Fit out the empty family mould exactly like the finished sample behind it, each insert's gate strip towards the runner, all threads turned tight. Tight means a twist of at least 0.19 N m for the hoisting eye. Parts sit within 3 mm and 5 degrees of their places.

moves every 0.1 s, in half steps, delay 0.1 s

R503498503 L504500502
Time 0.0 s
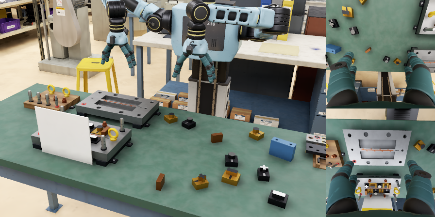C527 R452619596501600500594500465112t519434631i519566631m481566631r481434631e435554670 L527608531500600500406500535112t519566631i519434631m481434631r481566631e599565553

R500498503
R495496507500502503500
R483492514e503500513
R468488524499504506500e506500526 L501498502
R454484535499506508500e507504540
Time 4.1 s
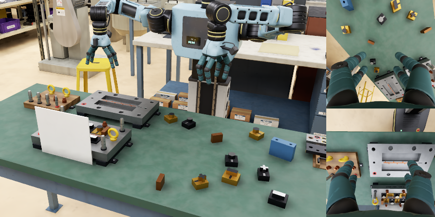C527 R430629621500600500593500464112t519434631i519566631m481566631r481434631e438575698 L544609527499600500428499431061t519538631i519461632m481461632r481539631e615563555

L552500491500382500500t500501500
L552500491502382499500i500497500m500497500r500503500
L555500491500382500500e538492515
L558500489500384500500e540492517
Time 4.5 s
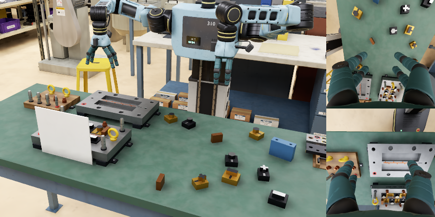C527 R430629621500600500593500464112t519434631i519566631m481566631r481434631e438575698 L552609525500600499485499401058t519537631i519463631m481463631r481537631e622562556

L561502489500388500500e541494518
L561502489503398500500
L553504492502418499500
L542506494500440500500
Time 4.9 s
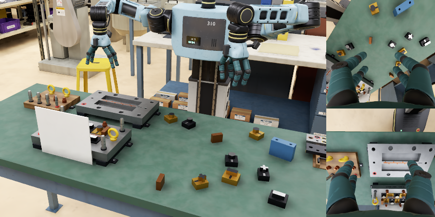C527 R430629621500600500593500464112t519434631i519566631m481566631r481434631e438575698 L561609523500600499545500411059t519538631i519462631m481462631r481538631e629561559

L527506496500466500500
L514502499500484500500
hold
hold
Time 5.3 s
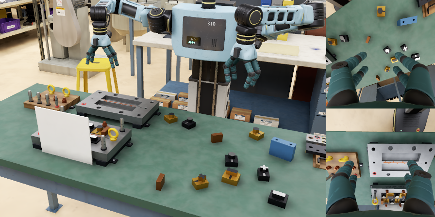C527 R430628621500600500593500464112t519434631i519566631m481566631r481434631e438575698 L566610522499600500567500426059t519538631i519462631m481462631r481538631e632562560

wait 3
L503500503
L504500505
hold
hold
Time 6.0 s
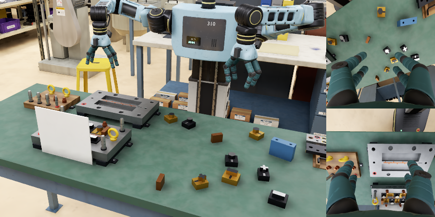C527 R430629621500600500593500464112t519434631i519566631m481566631r481434631e438575698 L566610522500600500567500426059t519538631i519462631m481462631r481538631e632562561

hold
hold
B501500497
B506499487
B512497472
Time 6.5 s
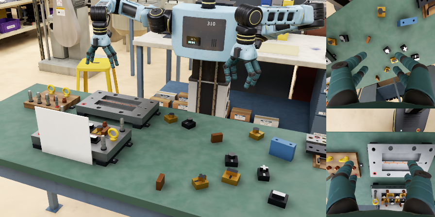C527 R430628622500600500593500464112t519434631i519566631m481566631r481434631e438575698 L566610522500600500567500426059t519538631i519462631m481462631r481538631e632562560

L499500498 B518495458
B523493446
B527491436
R498500501 B530490429
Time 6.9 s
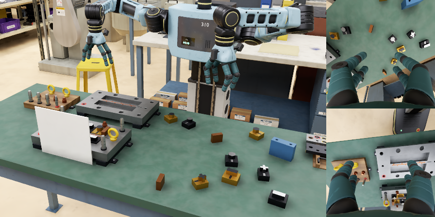C527 R421628632500600500588500452112t519434631i519566631m481566631r481434631e439575705 L543610515500600500557500418059t519538631i519462631m481462631r481538631e617562547

B531490425
B531490424
B531491426
B529491432
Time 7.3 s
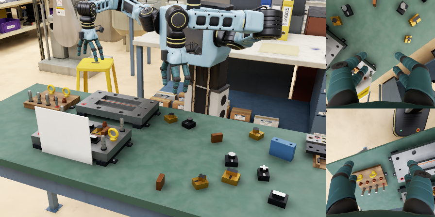C527 R410628651500600500575500434112t519434631i519566631m481566631r481434631e444575718 L504610511500600500537500407059t519538631i519462631m481462631r481538631e584562526

B525492440
B520494451
B515496464
B509498479
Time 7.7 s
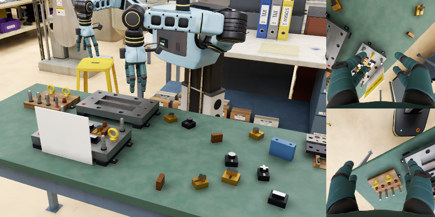C527 R405629667500600500563500422112t519434631i519566631m481566631r481434631e450575729 L474610513500600500522500402059t519538631i519462631m481462631r481538631e553562514

R507496499500498500500
hold
hold
hold
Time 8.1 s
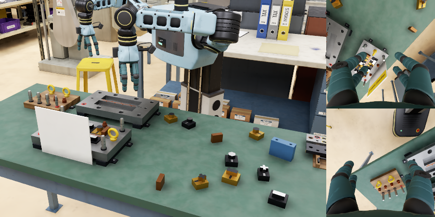C527 R405628669500600500562500421112t519434631i519566631m481566631r481434631e451575731 L471610514500600500519500402059t519538631i519462631m481462631r481538631e547562512

hold
L513500494t500497500i500504500m500504500r500496500
L533500483500502500500t500488500i500512500m500512500r500488500
L569498467500506500500i500512500m500512500r500488500
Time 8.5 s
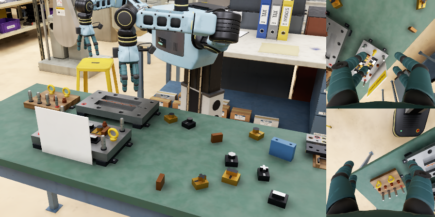C527 R405629669500600500562500422112t519434631i519566631m481566631r481434631e451575730 L471610513500600500519500402056t519536631i519464631m481464631r481536631e547562512

L599498450500508500500t500495500i500504500m500504500r500496500
L626498435500512500500t500493498i500512497m500512497r500488497
L642500427500514500500t500496500i500504500m500504500r500496500
L648500422500518500500t500491498i500513497m500513497r500487497
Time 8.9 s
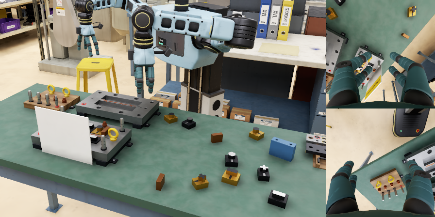C527 R405628669500600500562500422112t519434631i519566631m481566631r481434631e451575730 L486610505499600500515500401034t519525631i519475630m481475630r481525630e559566511

L651500422499520498500t500499501i500500501m500500501r500500501
L653500421500520497500i500498501m500498501
L654500422500522497500
L654500422500522497500
